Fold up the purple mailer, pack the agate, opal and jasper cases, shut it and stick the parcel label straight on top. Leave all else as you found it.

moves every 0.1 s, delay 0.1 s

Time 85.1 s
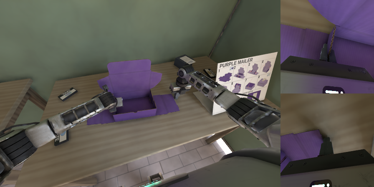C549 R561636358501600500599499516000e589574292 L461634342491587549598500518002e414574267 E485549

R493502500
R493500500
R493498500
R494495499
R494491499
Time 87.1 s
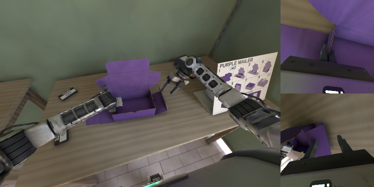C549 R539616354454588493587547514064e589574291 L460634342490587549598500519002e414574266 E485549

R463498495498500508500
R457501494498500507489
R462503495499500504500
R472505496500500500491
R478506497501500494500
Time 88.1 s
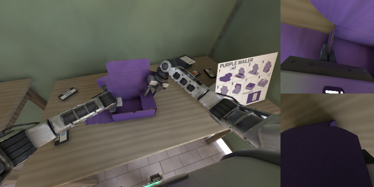C549 R514620349470595499594530515047e576578295 L460634343490587549598500519002e414574266 E485549

R505516499516503484500
R505518500519502486492
R506517501521502489500
R506516501521502492494
R506515500518501496500
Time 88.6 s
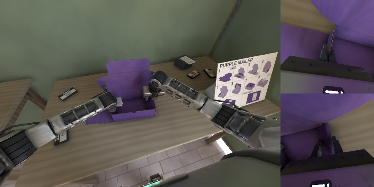C549 R516627349492594534599503516027e579582289 L460634343490586549598500519002e414574267 E485549

R509515500514500498493
R511512501509500496500
R513507503505500492500
R513504504502500490500
R512504504501501490500
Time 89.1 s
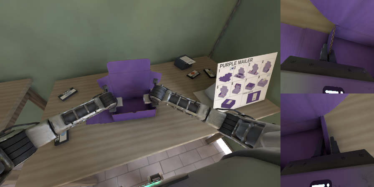C549 R519630349499587549598492516021e582584285 L461634343491586549598500519002e415574267 E485549

R509506503501501493500
R507508503
R506511503
R506514502
R506516502
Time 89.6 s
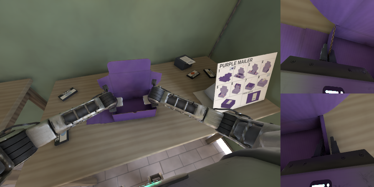C549 R520632349503586551598487516021e581584285 L461634343491587549598500518002e415574267 E485549

R506518502
R506519503
R506521503
R505520503
R504518503501500500500
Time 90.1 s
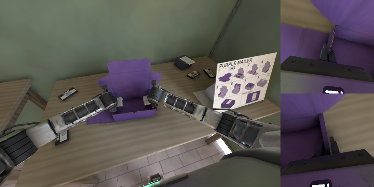C549 R520633349504587549598487516020e580585286 L461634343491587549598500518002e415574267 E485549

R502513503500500505500
R500509503500500509479
R500507504501500509500
R500507504501500506500
R501508503502500502500
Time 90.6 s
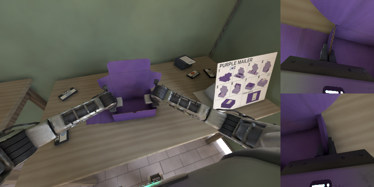C549 R519632349493588546599499515009e583584284 L461634343491587549598500518002e414574267 E485549

hold
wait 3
L499505499
L499502499500500500526
hold
hold
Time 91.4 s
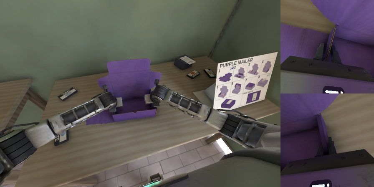C549 R519632349493588546599500515009e583584283 L461634342491587549598500518028e414574266 E485549

hold
L500499500
L500485500
L500468501500500500500
L497456501499500500500
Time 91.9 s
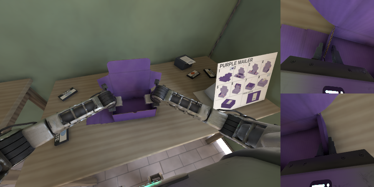C549 R519632349493588546599500515009e583584283 L461627342491587549598500518028e412572267 E485549

L492453499497500500493e486480507
L480462496493500499500e481478503
L466476493488501498492
L453490489484501497500
L445498486481501497494
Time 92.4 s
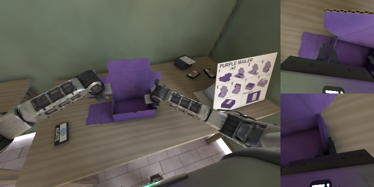C549 R519632349493588546599500515009e583584283 L446610338494594534598500517013e402562266 E485549

L442502485480501497500
L443505486480501496495
L452513488483501497500
L464525491487501498500
L479541495493501499500
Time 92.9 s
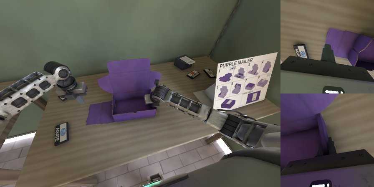C549 R519632349493588547599500515009e583584283 L419615331500600503599500515000e395558262 E485549

L491550498497500500500
L498542500
L500527501e505506502
Re503500500 L500517501e502503501
L500512501
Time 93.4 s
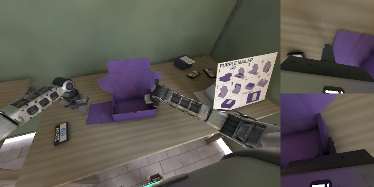C549 R519632349493588547599500515009e584584284 L416633331500600500599500515000e399564263 E485549

L501510501
L500508501
L500506501
hold
hold
L507503502
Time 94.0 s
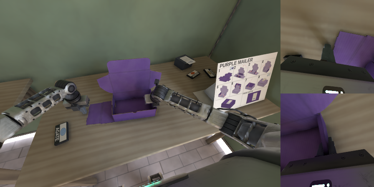C549 R519632349493588547599500515009e583583284 L417636331500600500599500515000e399565263 E485549

L513503503
L514503503
L510503502
L506502501
L505500501
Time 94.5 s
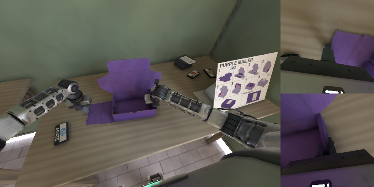C549 R519632349493588547599500515009e584583284 L420635331499600500599501515000e401565264 E485549

L504497501
L504495501
L505492502
L506489502500500498500
L508486502501500494500
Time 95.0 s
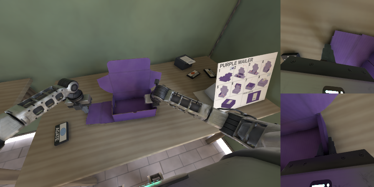C549 R519632349493588547599500515009e584583284 L420633331499600500599501515000e400564264 E485549

L509485502501500490500
L512485503502501488500
L515485503502501487500
L517486503502500487500
L520489504502500487500
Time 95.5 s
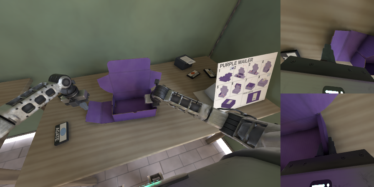C549 R519632349493588547599500515009e584583284 L424625332516599503597484515000e397563261 E485549

L525496505502500486500
L529501505502500486513
L521496504502500488500
L512489502501500491536
L512486502501500493500
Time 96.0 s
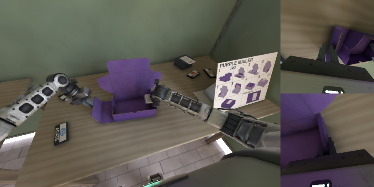C549 R519632349493588547599500515009e584583284 L434621333538592506591462514027e398566260 E485549

L518486504501500493523
L525489505501500492500
L530494506501500491507e507503504
L538499507501500492500
L542502508501500493489
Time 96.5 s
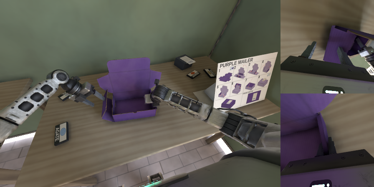C549 R519632349493588547599500515009e584583284 L447615335551586508585448513070e401567262 E485549

L538504507
L528505505500500500482
L521506504499500506500
L516507503498501512500
L512508502497501516500
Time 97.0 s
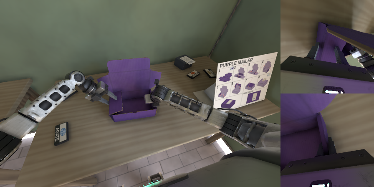C549 R519632349493588547599500515009e584583284 L464617338550586508585449513051e409569268 E485549

L507511501497500518496
L501513501501498519500
L500515501506497519493
L498517502511497519500
L498520503514498518490
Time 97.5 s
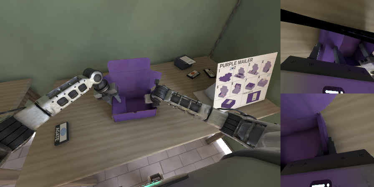C549 R519632349493588547599500515009e584583284 L465621338518598513597480515041e414566273 E485549

L496520503516498516500e500505496
L497519503517499514492
L495517503516499509495
L496515502514500504494
L492513500508500505495
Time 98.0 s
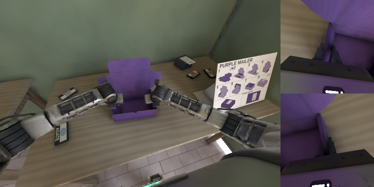C549 R519632349493588547599500515009e583584284 L463628340493590543599500515026e413570269 E485549

L488511500502500508500
L485511499498499510500
L483512499497499511490
L483514499497498511500
L484516499
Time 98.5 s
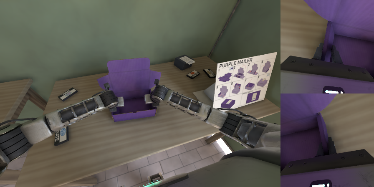C549 R519632349493588547599500515009e583584285 L463629340490587549599505513027e413571269 E485549

L484520499
L484524499
L484528498
L483531498
L483534498
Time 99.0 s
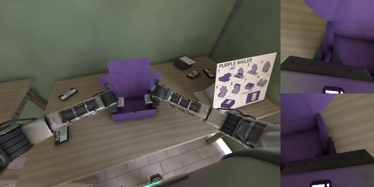C549 R519633350493588547599500515009e583584285 L463629341489586549599506512027e413571270 E485549

L483536498
R499503503499500500500 L499503503499500500500
L499502502498500500490
hold
hold
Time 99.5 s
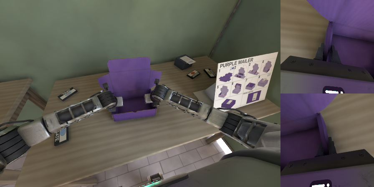C549 R520632349493588547599499515009e584583284 L463629340492586550599502513022e413571267 E485549

L501501500
R500504499500500500500 L499503500498500504496
R500508497500500501500 L495505500497499506500
R500509496501500501500 L492507499496498508504
L488507499495498511500
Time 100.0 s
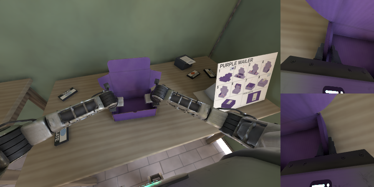C549 R519632350493588547599500515009e583583284 L462629340489586549599505513023e413571268 E485549

L487508499495499512500
L488509499496499510500
hold
hold
L493504499497499505504
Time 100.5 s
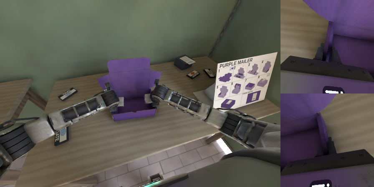C549 R519632349493588547599500515009e583584284 L461629340485586548599510513023e414571269 E485549

L495500499497499504500
L494498500497499505500
L493497500498499506500
L493498500
hold
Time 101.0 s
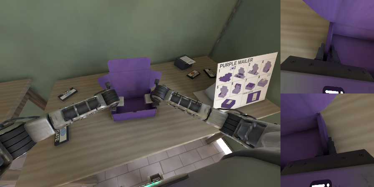C549 R519632349492588547599501515009e583584284 L460628340481587546598514513019e415570270 E485549

L496500502499500502490
L496500502
L497500502500500502505
L496501501500499503504
hold
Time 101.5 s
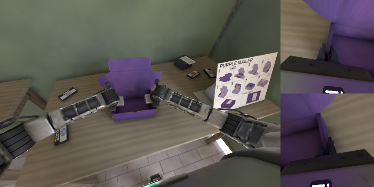C549 R519632349492588547599501515009e584584284 L460628340480587546598515513021e415570270 E485549

hold
R500500500500500500500 L500500500500500500500
hold
hold
hold
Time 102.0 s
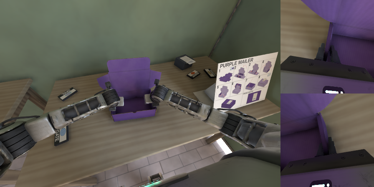C549 R519632349492588547599501515009e584584284 L460628339480587546598516513018e415570270 E485549

hold
R502504501 L498500501500499499500
R503507500501499499500 L496500502501499498500
hold
hold
hold
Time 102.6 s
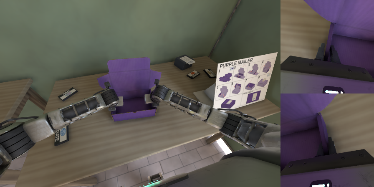C549 R519632349492588547599501515009e583584284 L460628340482587546598513514019e414570270 E485549

L496504503500500501500
L495509503500501501500
R503507500 L495511503500501501500
R503507500501499500500 L494512501
L494513500
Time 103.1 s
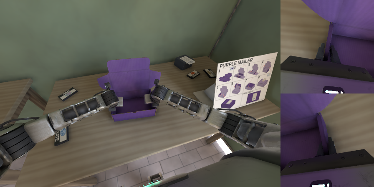C549 R519632349493588547599500515009e583584284 L460631341483586547598512512019e414571269 E485549

L495514500
L495515499
L495516499
L494518499
L494519499
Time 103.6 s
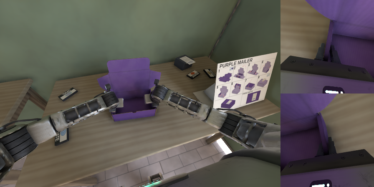C549 R519633349493588547599500515009e583584285 L460632341484587547599512512019e415572269 E485549

L495519500
L495518500500499501500
L497514500501499496500
L500510501502499492491
L499508501502500493481
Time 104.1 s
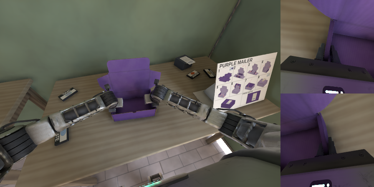C549 R519632349493588547599500515009e583584284 L460632341489588546599505513014e414572268 E485549

L500508502503501495500
L500508501
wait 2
L500508500502501500514
L500507500502500501500
L498507499501500505500
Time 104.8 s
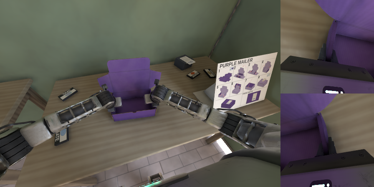C549 R519632349493588547599500515009e583584284 L461633341493588546599500514023e413573267 E485549

L495506499501500509500
L495507498500500510500
L495509498500500508500e505499504
L497512498500500505500
L498515498
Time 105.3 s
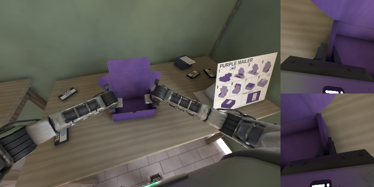C549 R519632349493588547599500515009e583584284 L459633341483587546598512513023e415572269 E485549

L499518498
L498520498
hold
hold
L498519499
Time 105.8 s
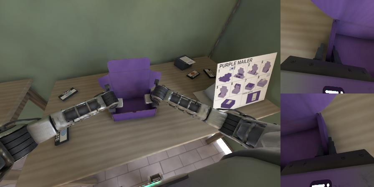C549 R519633349493588547599500515009e583584285 L459633341483588545598512513023e415572270 E485549

L498519499
R502507500501499500519 L498518499502500502503
R501504500501500500500 L500513499503499499500
R500499499501500500511 L502508499504499495504
R500489499 L503503500504499493500
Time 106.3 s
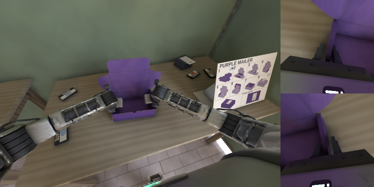C549 R519632349494588547599500514028e583584284 L460633340488588545599507513028e414572268 E485549

R500477500 L503497500504499493500
R500467501 L502488499
R500461501501500500504 L501477500
R500458501 L501467501
R501459499499500500500 L500462501501500500504e492484507
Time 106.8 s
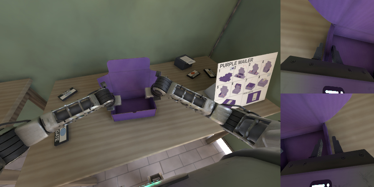C549 R519612348493587548599500515032e585580287 L461621340493587548599500514028e410570267 E485549

R511470495498500500500 L500459500
R522482490496500499500 L498460498499500500506
R532486485494500499500 L488476492497498499500
R537484482493500499500e533481491 L475494485494496498508
R538483481493500499500 L463505476492495497500
